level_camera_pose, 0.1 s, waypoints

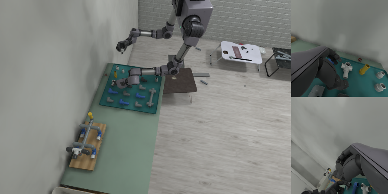R -168 1138 1289, 9 -4 -100, -99 -14 -8, 20, tips 15 28 125, 22 63 126, 5 63 125, -12 43 55, -28 40 51. L -183 1317 1087, -15 72 68, 94 -11 33, 62, tips 15 -8 124, 24 -85 126, 5 -85 125, -11 -40 66, -27 -38 60. Base. Camera 1428, 2 82 57, 100 -3 0
R458784572509496400401486492020t500500500i500500500m500500500r500500500l500500500 L454829522485572568594489533062t500500500i500500500m500500500r500500500l500500500 B500500500

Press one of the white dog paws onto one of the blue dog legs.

R458784572509496400401486491006t502519494i499489497m500493497 L455836508489588547590489542063
